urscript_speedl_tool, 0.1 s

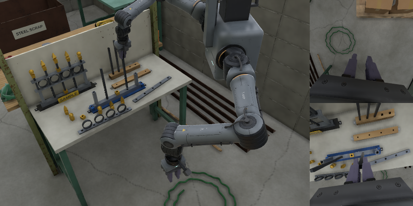R -253 954 1545, -15 97 21, 81 0 59, 12. L 29 1085 731, 0 100 0, -89 0 -45, 26. Base. Camera 1260, -3 66 75, 100 5 0

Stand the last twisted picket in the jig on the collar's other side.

speedl(in_tool([-0.019, -0.001, 0.043, 0.00, 0.00, 0.00]), a=5) # right
rq_move(255) # right
speedl(in_tool([0.000, 0.000, 0.000, 0.00, 0.00, 0.00]), a=5) # left
rq_move(183) # left
set_base([0.000, 0.000, 0.00])
